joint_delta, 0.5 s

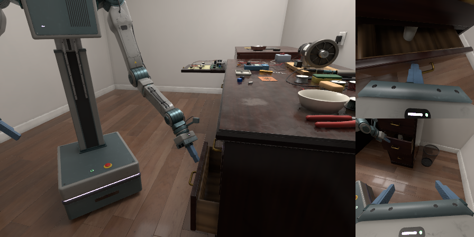R joints 7 23 98 61 -72 116, 585 -260 716, 46 61 -65, 86 -48 16, 110. L joints 16 7 55 -1 -29 -147, 680 346 487, 67 12 -73, 43 -87 25, 0. Torso joints 656. Camera 1233 -63 975, -79 46 -40, 51 86 -2

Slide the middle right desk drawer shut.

R500500501500500500500 L625523291419602580500
